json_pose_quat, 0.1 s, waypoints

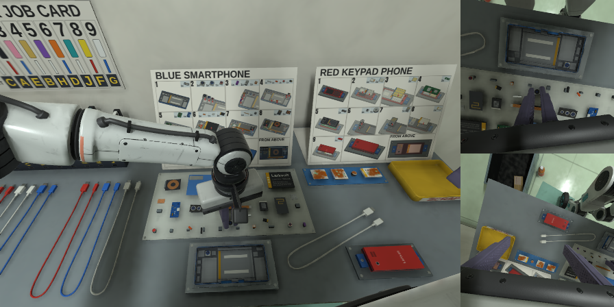R 243 -501 252, 0 0 -100, 0 100 0, 128. L 376 -81 19, 0 0 -100, -7 100 0, 13. Base. Camera 147 -21 521, 66 -18 -73, -26 -97 0
{"right": {"position": [0.243, -0.501, 0.252], "rotation": [0.000, 0.000, 1.000, 0.001], "gripper": 0.128}, "left": {"position": [0.376, -0.081, 0.019], "rotation": [0.002, -0.037, 0.999, 0.001], "gripper": 0.013}, "base": [0.000, 0.000, 0.000]}

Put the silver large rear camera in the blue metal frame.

{"right": {"position": [0.243, -0.500, 0.252]}, "left": {"position": [0.369, -0.071, 0.032], "rotation": [0.002, -0.036, 0.999, 0.001], "gripper": 0.011}, "base": [-0.001, 0.000, 0.000]}
